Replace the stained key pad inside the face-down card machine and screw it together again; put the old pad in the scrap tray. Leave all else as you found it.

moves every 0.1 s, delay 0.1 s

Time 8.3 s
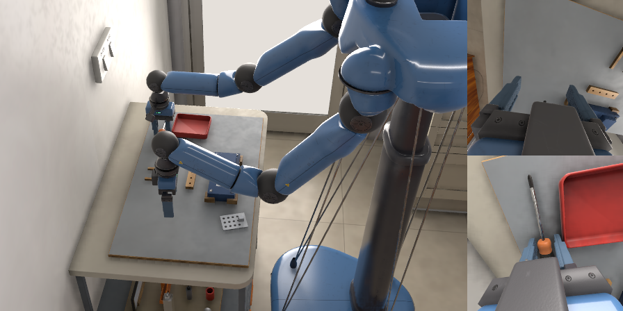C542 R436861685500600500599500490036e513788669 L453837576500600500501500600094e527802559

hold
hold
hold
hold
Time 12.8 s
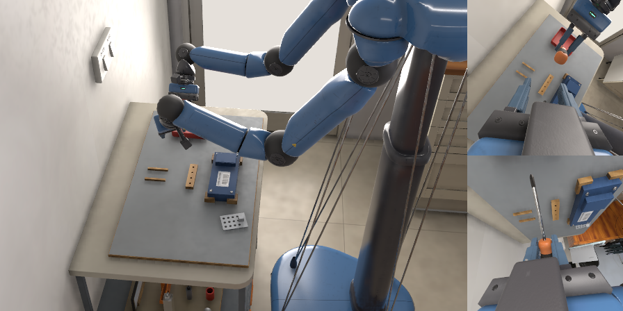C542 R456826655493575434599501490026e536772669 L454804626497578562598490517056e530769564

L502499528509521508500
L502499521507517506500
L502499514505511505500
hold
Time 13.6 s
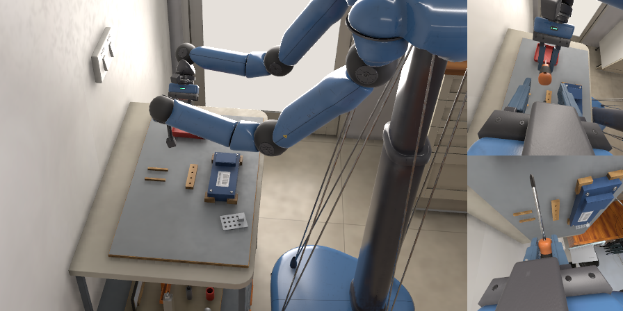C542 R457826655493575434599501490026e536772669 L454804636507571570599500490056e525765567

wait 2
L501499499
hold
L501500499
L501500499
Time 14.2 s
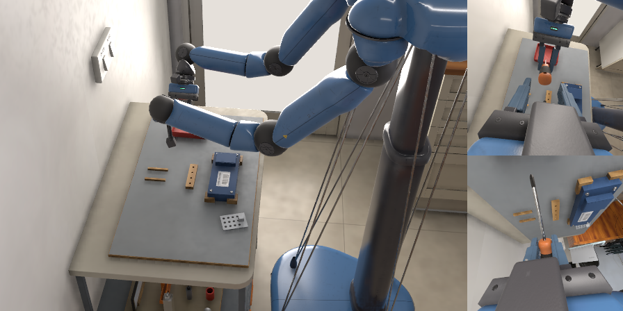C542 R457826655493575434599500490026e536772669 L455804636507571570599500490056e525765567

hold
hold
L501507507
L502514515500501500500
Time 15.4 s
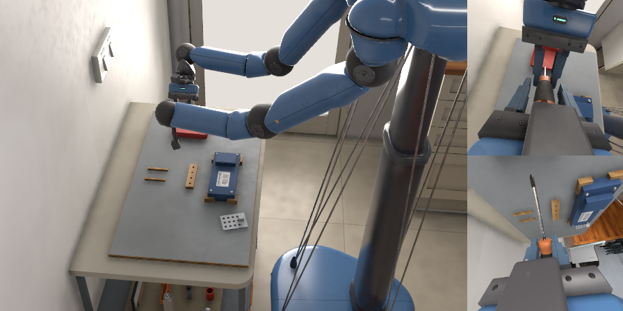C542 R457826655493575434599500490026e536772669 L456821653508571570599500489056e520757577

hold
L501499500500500500460
L501499500500500500460
L500500500500500500460
L500500500500500500460
L500499500500500500461
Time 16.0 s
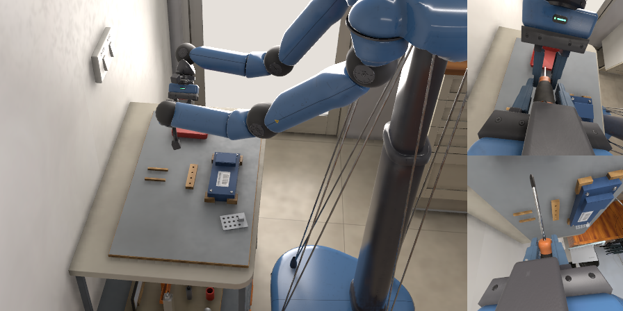C542 R457826655493575434600500490026e536772669 L456821653508571570599500489033e520757577

R500499500
hold
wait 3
R500500500500500500524
hold
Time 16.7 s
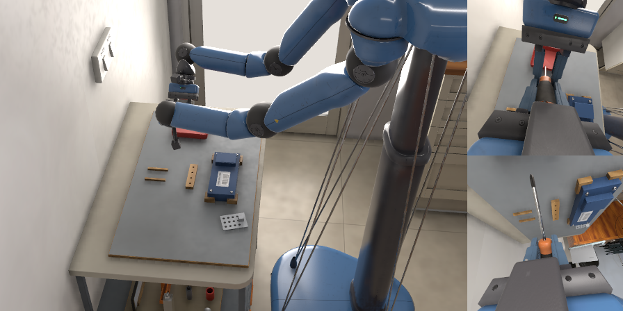C542 R457826655493575434600500490027e536772669 L456821653508571570599500489033e520758577

hold
hold
hold
hold
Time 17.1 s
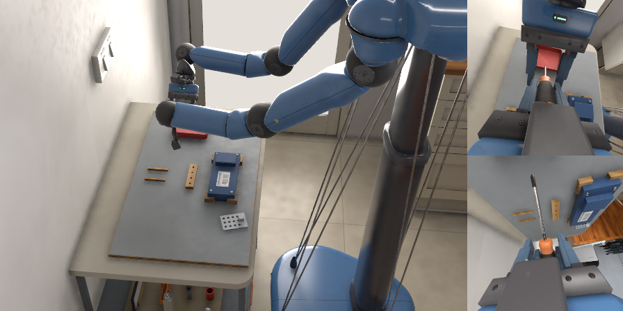C542 R456826655493575434600500490050e536772669 L456821653508571570599500489033e520758577

R501495504
R502488510
R505481520501500500500
R511476532503500499500
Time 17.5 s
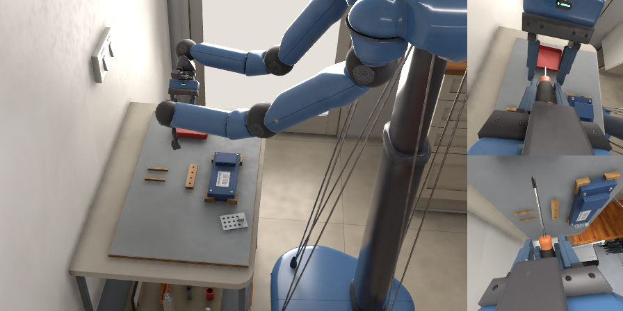C542 R458820662493576435599500490050e537772671 L456821653508571570599500489033e520757577

R522484537506500499500 L503498500500503501500
R534503536510500499500 L506496500498507503500
R542516534513500499500 L511493499496514507500
R544520533514500498500 L517493498494523510500
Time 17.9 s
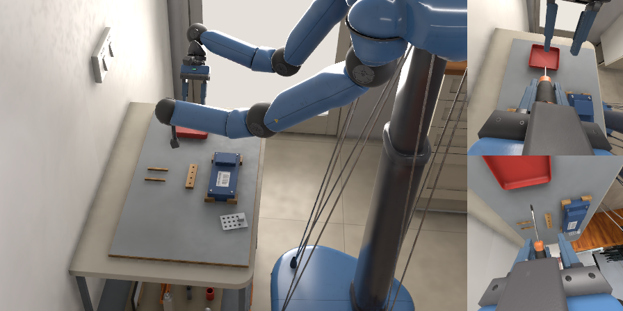C542 R473821678494585448599501489050e546776672 L460819653513575565596507472033e521758577

R544520533514500498500 L521493498492528512500
R542520533514500499500 L521493498492529513500
R542520534514499498500 L520494498492529513500
R543520534515499498500 L520494497492529513500
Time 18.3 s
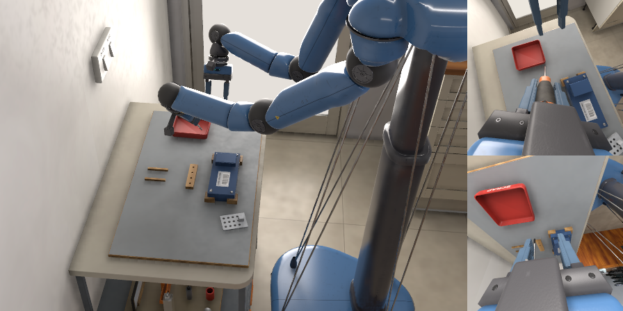C542 R492830692496594467599500490050e559780668 L469817652523585547571518432033e522757581

R544520534515500498500 L520494497492529513500
R544519534514500498500 L519495497491529512500
R543519534514500499500 L519495497491529512500
R542519534515500499500 L518495497492529513500
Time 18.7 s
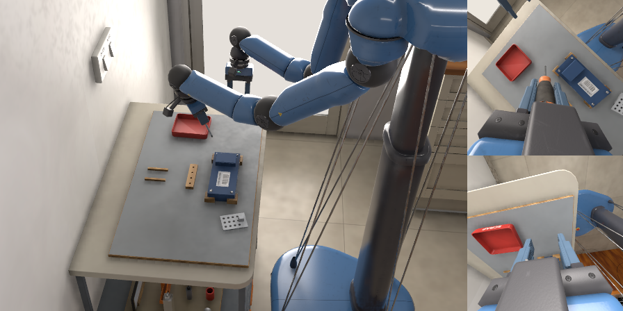C542 R509837705498599485599501489050e571783662 L476815651522594527536518409033e527758586

R537516529513499498500 L518496497492529513500
R527511521510499498500 L517496497492529513500
R516507513506500499500 L516497497492529513500
L515497498492528512500
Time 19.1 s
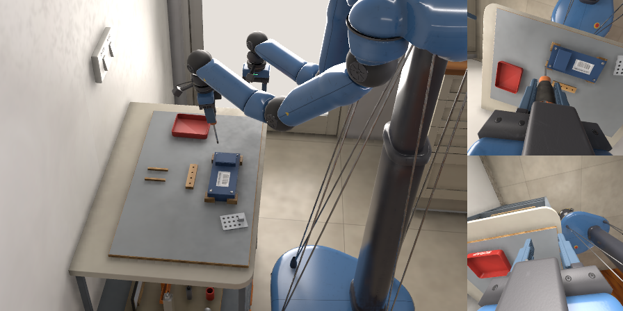C542 R522843715500600499599500489050e576783657 L485813649507600506483507402033e535762588

L513501499493522510500
R500500500 L508509500496514506500
L503511500499507502500
L500506499
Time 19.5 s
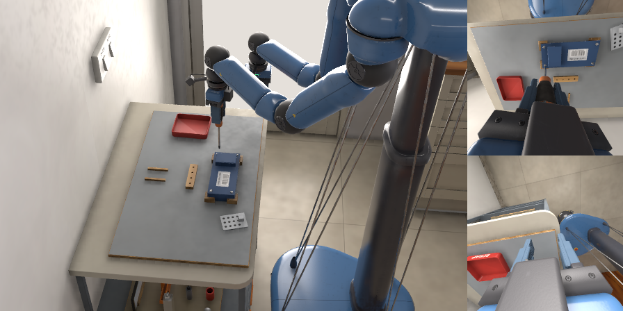C542 R522843715500600500599500490050e576783657 L488816649500600500465500406033e540765589

hold
L500499500
hold
hold
hold
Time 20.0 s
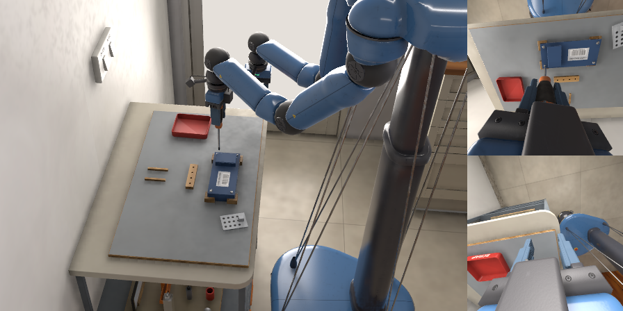C542 R522843715500600500599500490050e576783657 L488816649500600500465500406033e540765589

hold
L497506501
L495512502
L496512502
L499509501500499501500
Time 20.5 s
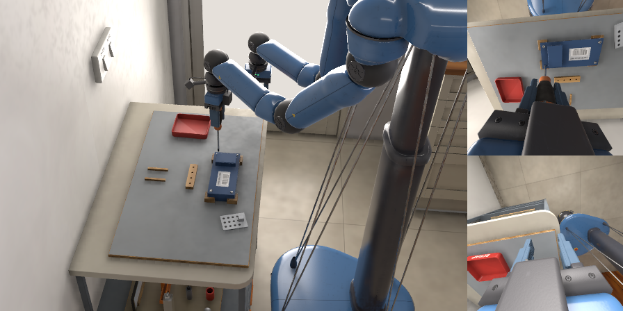C542 R522843715500600500599500490050e576783657 L486820650500600500465501406033e539764590

L500505500499492501500
L501502500500485500500
L500502499500488500500
hold
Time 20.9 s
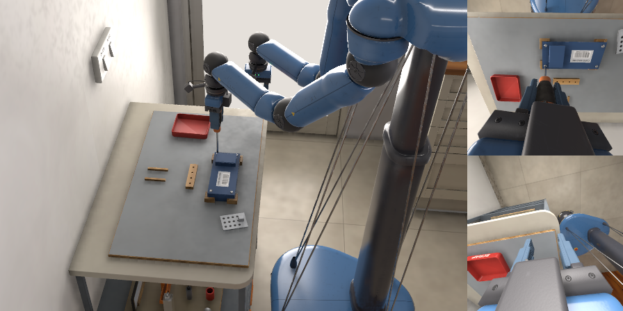C542 R522843715500600500599500490050e576783657 L486821650500600500478500402033e539763590

hold
hold
L501503499500477500500
L501503499500453500500
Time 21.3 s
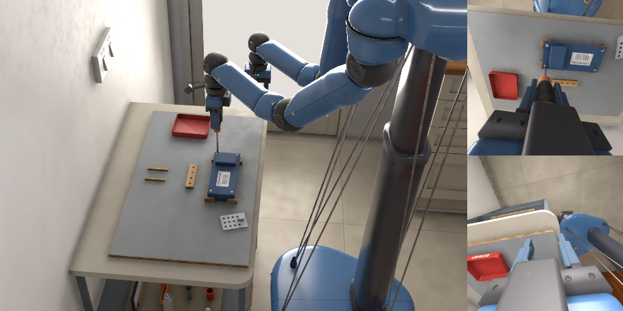C542 R522843715500600500599500490050e576783657 L486821650500600500494500400033e539763590

L500503499500445500500
L500503499500445500500
L501503499500445500500
L501503499500445500500
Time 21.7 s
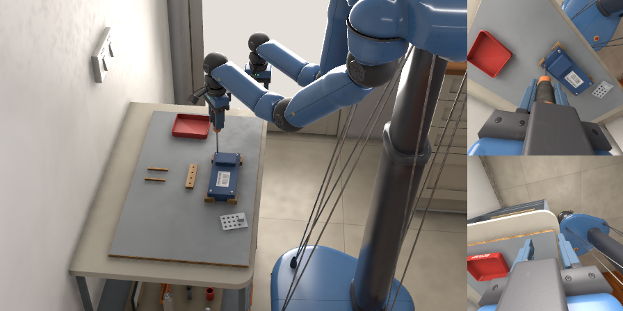C542 R522843715500600500599500490050e576783657 L486821649500600500562500421033e539764590

L501503500500445500500
L501503500500445500500
L501503500500444500500
L501503499501445500500
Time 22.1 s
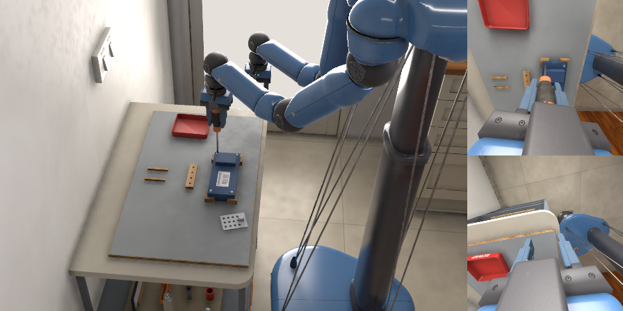C542 R522843715500600500599500490050e576783657 L486821649500600499600500504033e539764590

L501503499501445500500
L500503500500444500500
L500503500500445500500
L500503500500445500500
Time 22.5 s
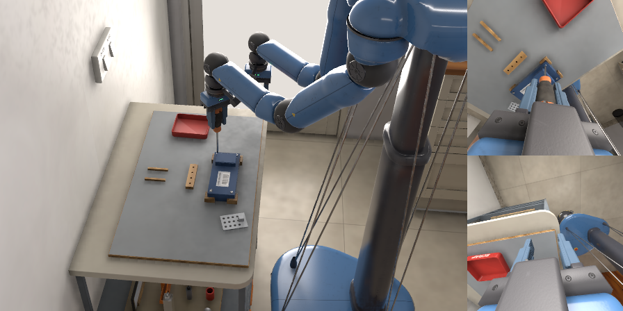C542 R522843715500600500599500490050e576783657 L486821649500600500564500577033e539764590

L500503500500445500500
L501503500500445500500
L501503500501445501500
L500503500501445501500
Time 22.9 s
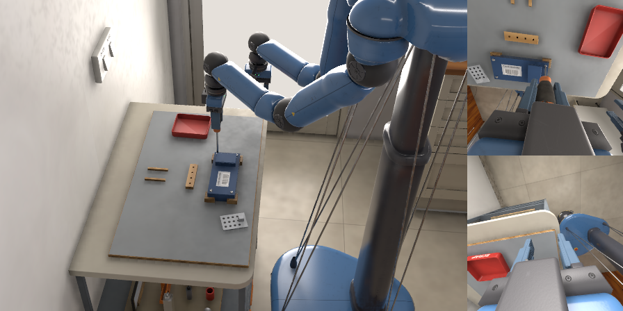C542 R522843715500600500599500490050e576783657 L487821650500600500485500599033e539764590

L500503500500445500500
L500503500500444500500
L500503500500445500500
L500503500500445500500
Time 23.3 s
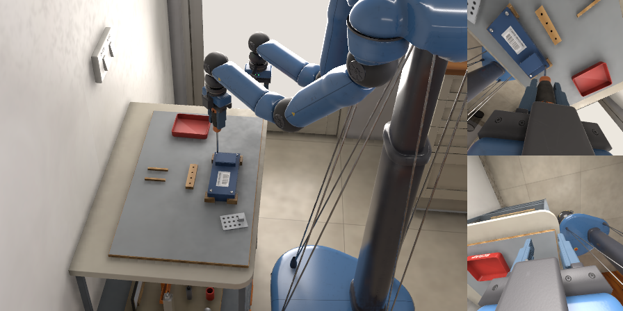C542 R522843715500600500599500490050e576783657 L486821650500600500417500555033e539763590

L500503499500445501500
L500503499501444501500
L500503499501444500500
L500503500500449500500
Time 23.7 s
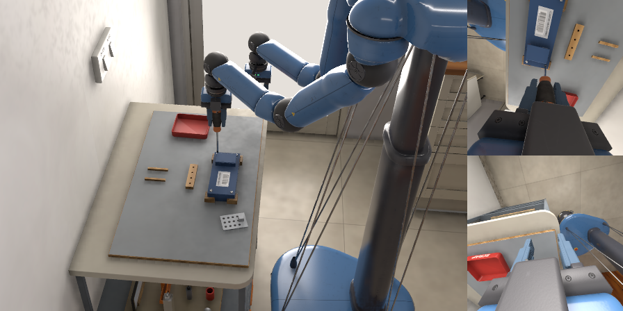C542 R522843715500600500599500490050e576783657 L486821650500600500403500474033e539764590

L500503500500468500500
hold
hold
hold
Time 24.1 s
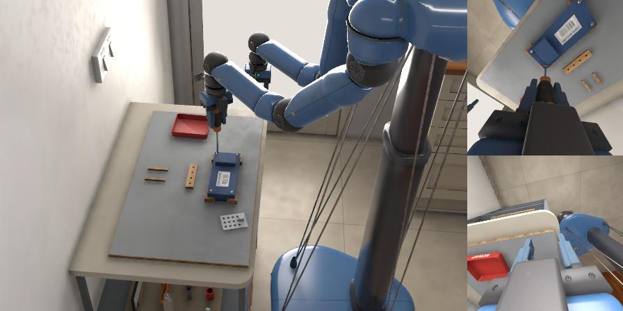C542 R522843715500600500599500490050e576783657 L486821650500600500414500449033e539763590

L501499500
L501495500500504500500
L500495500500524500500
L500497500500545500500
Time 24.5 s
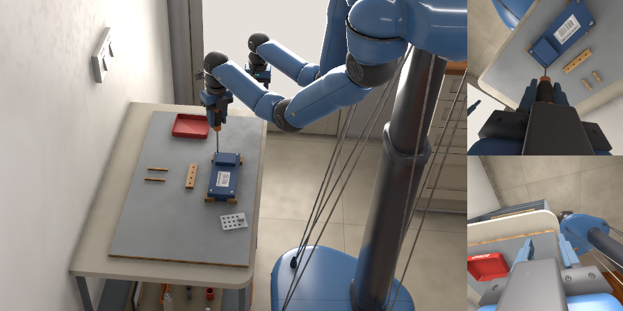C542 R522843715500600500599500490050e576783657 L486820650500600500407500463033e539764590

L501499499500554500500
L501499499500556500500
L501500500500556500500
L500500500500556500500
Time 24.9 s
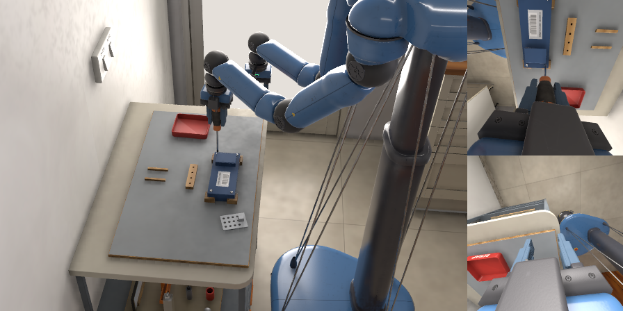C542 R522843715500600500599500490050e576783657 L487820650500600500416500554033e540764590

L500500500500557500500
L500499499500557500500
L500499499500556500500
L500499500500556500500
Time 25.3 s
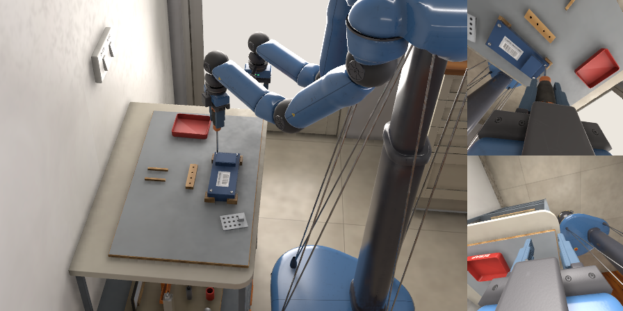C542 R522843715500600500599500490050e576783657 L486820649500600500477500597033e540764589

L500499500499556500500
L500500500499557500500
L501500500500557500500
L500500499500556500500
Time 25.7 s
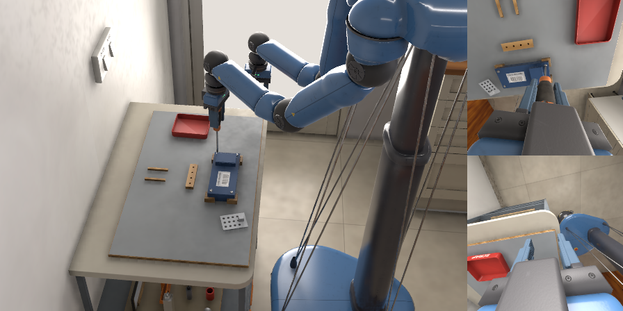C542 R522843715500600500599500490050e576783657 L487820649500600500568500574033e539764590

L500500499500556500500
L500499500500557500500
L500499500500557500500
L500499500500556500500
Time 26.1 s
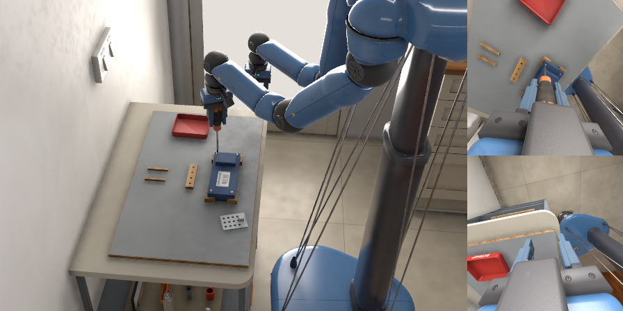C542 R522843715500600500599500490050e576783657 L486820649500600500600500496033e539764590

L500499500500556500500
L500499500500557500500
L500500500500557500500
L500501500500552500500
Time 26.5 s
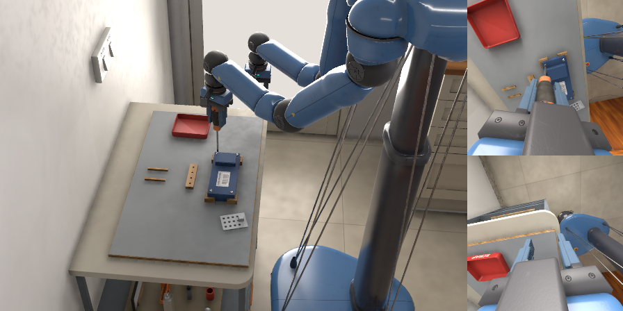C542 R522843715500600500599500490050e576783657 L486820649500600500562500421033e539764590

L500503500500532500500
L500506500500511500500
hold
hold
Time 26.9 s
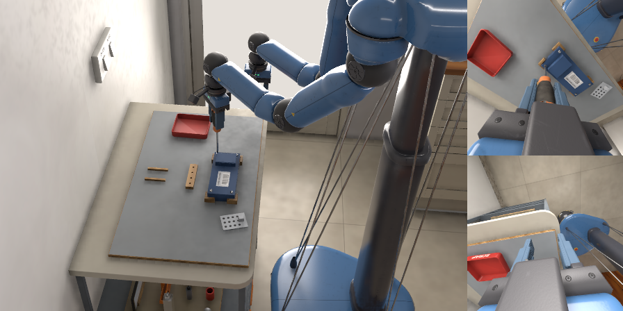C542 R522843715500600500599500490050e576783657 L486821649500600500546500411033e539764590

L500502500500476500500
L500502500500452500500
L500502499500443500500
L501502499500442500500
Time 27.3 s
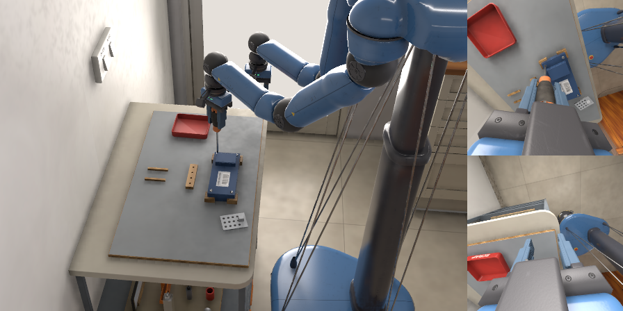C542 R522843715500600500599500490050e576783657 L486821649500600500592500460033e539763590

L501502499500442500500
L501502500500443500500
L501502500500443500500
L501502500500442500500
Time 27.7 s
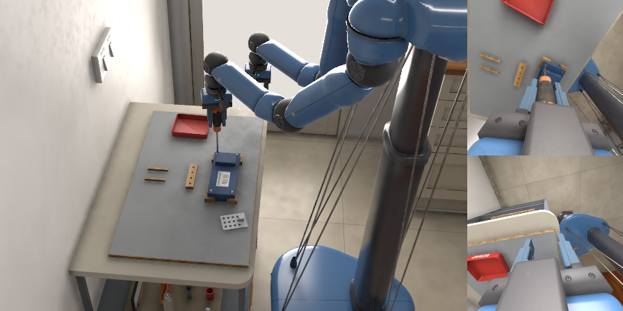C542 R522843715500600500599500490050e576783657 L486821649500600500594500533033e539764590

L501502500501442500500
L501502500501442500500
L500502500500442500500
L500502500500442500500
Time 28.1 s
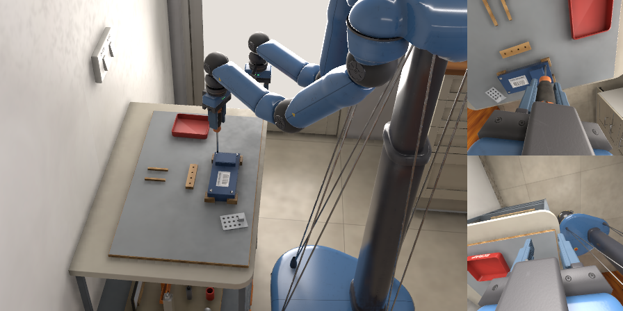C542 R522843715500600500599500490050e576783657 L486821649500600500535500594033e539764590

L500502500500442500500
L500502500500443500500
L500502500501443500500
L501502500501442501500
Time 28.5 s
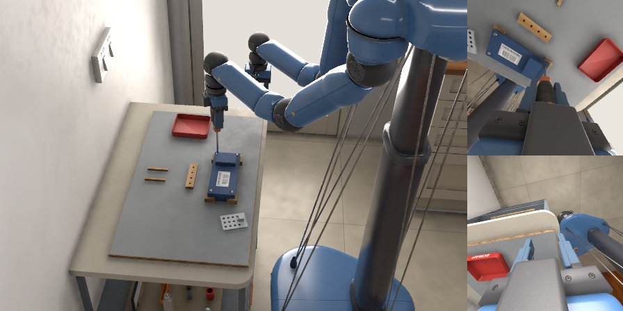C542 R522843715500600500599500490050e576783657 L486821650500600500442500581033e539764590

L500502500500442501500
L500502500500442500500
L500502500500442500500
L500502500500442500500
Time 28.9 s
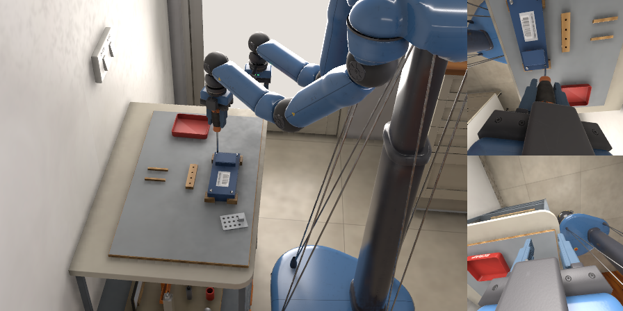C542 R522843715500600500599500490050e576783657 L486821650500600500400500508033e539764590

L500502500500443500500
L500502500501447500500
L500498499501466500500
L500495500500491500500
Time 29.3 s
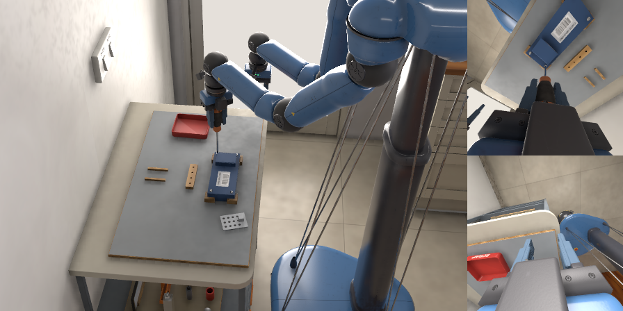C542 R522843715500600500599500490050e576783657 L486820650500600500414500449033e539764590

L500495500500522500500
L501498500500545500500
L501500500500554500500
L501499500500556500500
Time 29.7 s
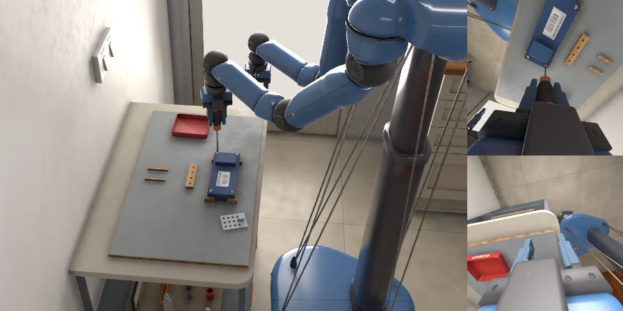C542 R522843715500600500599500490050e576783657 L486820650500600500400500503033e539764590

L501499500500557500500
L500500499500557500500
L500500499500556500500
L500499500500556500500
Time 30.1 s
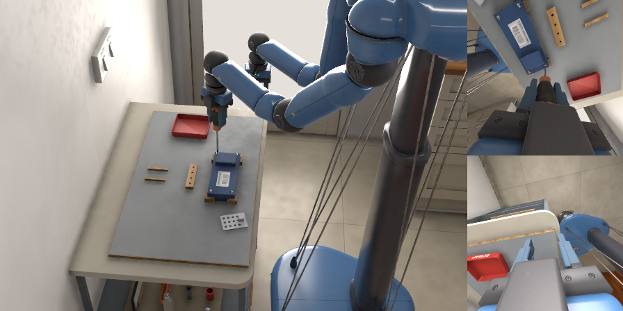C542 R522843715500600500599500490050e576783657 L486820649500600500447500584033e539764590

L500499500500557500500
L500499499500557500500
L501500499500556500500
L500500500500556500500
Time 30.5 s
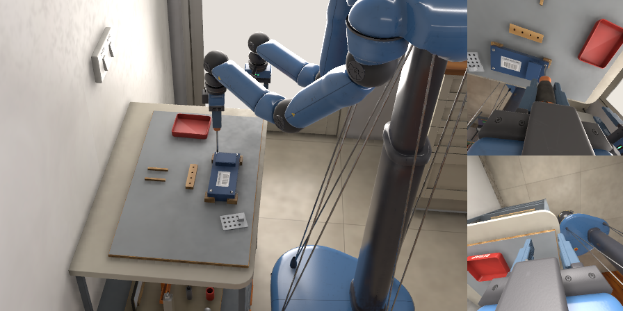C542 R522843715500600500599500490050e576783657 L487819649500600500520500598033e540764589

L500499500500557500500
L500499500500557500500
L500500499500556500500
L500499500500556500500
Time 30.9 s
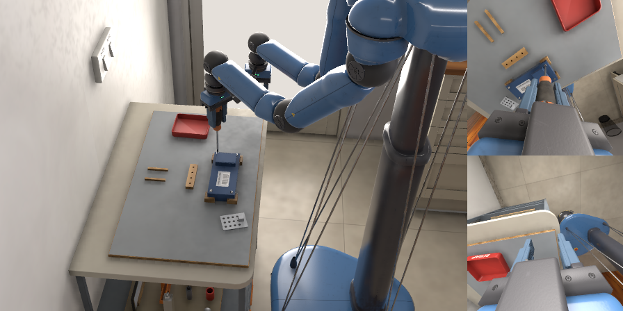C542 R522843715500600500599500490050e576783657 L486819649500600500588500548033e539764589

L500499500500556500500
L500499500500557501500
L499500500500557501500
L500500500500557500500
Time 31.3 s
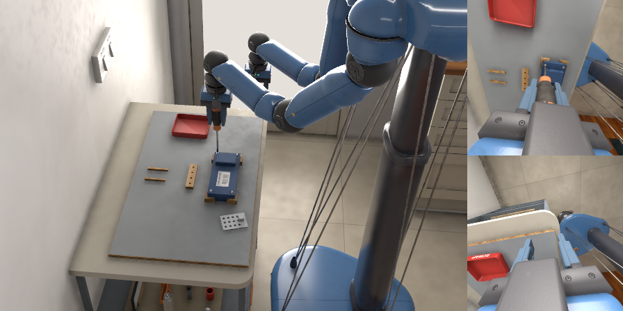C542 R522843715500600500599500490050e576783657 L486819649500600500589500454033e539764589

L500499500500557500500
L500500500500552500500
L500503500500532500500
L500506500500511500500
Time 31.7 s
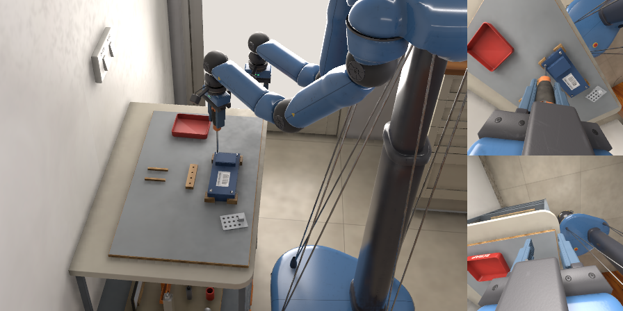C542 R522843715500600500599500490050e576783657 L486820649500600500546500411033e539764590

L500505500
hold
hold
hold
L500502500500476500500
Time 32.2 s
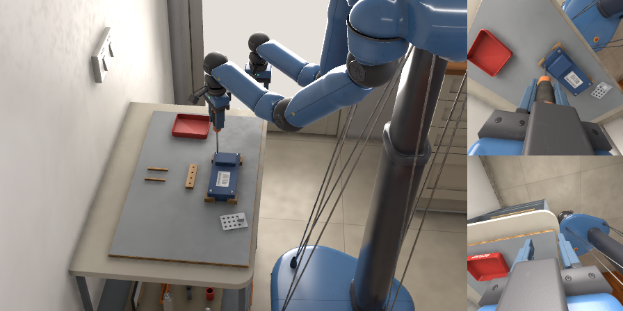C542 R522843715500600500599500490050e576783657 L486821649500600500546500411033e539763590

L501502500500452500500
L501502499500444501500
L501502499501442501500
L500502499501442500500
